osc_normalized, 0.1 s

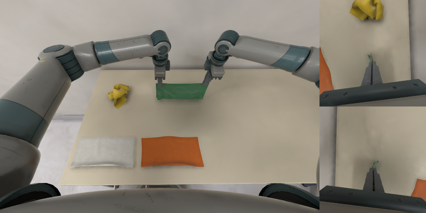R 655 -254 959, 17 0 -99, -99 0 -17, 2. L 653 -2 959, 17 0 -99, 99 0 17, 2. Base. Head 0 55. Camera 129 -2 1489, 57 0 -82, 0 -100 0

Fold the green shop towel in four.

[-0.072, -0.027, -0.042, 0.001, -0.037, 0.000, 1.00, -0.071, -0.026, -0.044, 0.000, -0.038, 0.001, 0.98, 0.000, 0.000, 0.000, 0.000, 0.000]
